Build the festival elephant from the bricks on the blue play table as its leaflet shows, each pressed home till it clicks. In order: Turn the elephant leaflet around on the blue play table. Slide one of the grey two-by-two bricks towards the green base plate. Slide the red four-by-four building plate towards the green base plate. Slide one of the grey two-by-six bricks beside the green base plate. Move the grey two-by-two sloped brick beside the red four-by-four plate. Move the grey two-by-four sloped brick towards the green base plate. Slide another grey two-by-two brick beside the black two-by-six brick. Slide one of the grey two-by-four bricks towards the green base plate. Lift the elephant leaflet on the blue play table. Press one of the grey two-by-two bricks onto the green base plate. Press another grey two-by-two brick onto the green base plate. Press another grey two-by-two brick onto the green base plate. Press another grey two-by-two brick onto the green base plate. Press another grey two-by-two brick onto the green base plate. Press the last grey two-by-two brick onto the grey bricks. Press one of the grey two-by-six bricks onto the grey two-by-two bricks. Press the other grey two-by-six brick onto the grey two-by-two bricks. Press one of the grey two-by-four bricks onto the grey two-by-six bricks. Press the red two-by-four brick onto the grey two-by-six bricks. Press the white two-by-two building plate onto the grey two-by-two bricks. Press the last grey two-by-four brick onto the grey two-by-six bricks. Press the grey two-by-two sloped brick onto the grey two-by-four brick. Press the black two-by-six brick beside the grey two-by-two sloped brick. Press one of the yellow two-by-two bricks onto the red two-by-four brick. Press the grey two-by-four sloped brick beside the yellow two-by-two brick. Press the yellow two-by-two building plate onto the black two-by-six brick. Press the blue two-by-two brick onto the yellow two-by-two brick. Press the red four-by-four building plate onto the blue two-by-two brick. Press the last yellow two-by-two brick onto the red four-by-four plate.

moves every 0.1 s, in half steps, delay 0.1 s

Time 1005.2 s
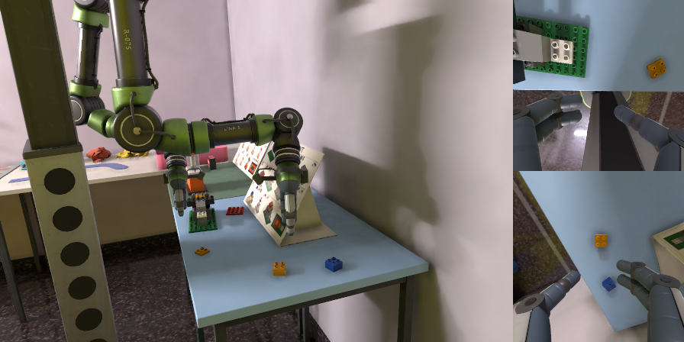C515 R514588452500600500505500600051t500465645i512534647m488534646e432524449 L434602511498600500512500401040t500529630i512472630m488472630e356520555

L538530417496570501500
L541530423496570501500
L545530430496570499500
L547530438496568499500
L545528448498562499500
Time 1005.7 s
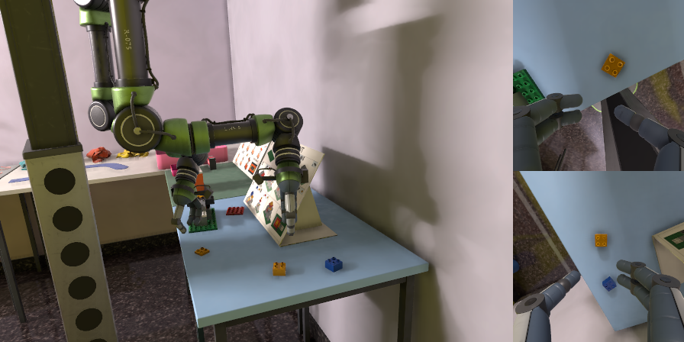C515 R514588452500600500505500600051t500465645i512534647m488534646e432524449 L443608496498600498465498406040t500529630i512472630m488472630e375524550

L542524461498552499500
L533518474498540499500
L523510484498528500500
L510504491500516500500
L503502497500508500500
